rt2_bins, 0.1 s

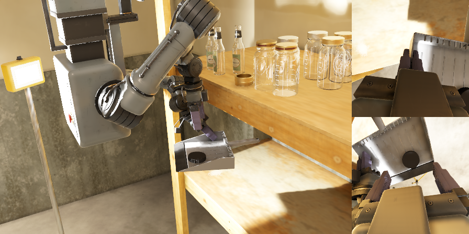R 352 -120 472, 8 -6 -99, -58 -81 0, 94. L 478 6 327, 57 -28 -77, -39 -92 4, 7. Base. Camera -239 -1264 1004, 37 85 -37, 90 -43 -8

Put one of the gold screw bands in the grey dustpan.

0 133 124 145 127 128 126 1 128 128 128 128 128 128 255 128 128 128
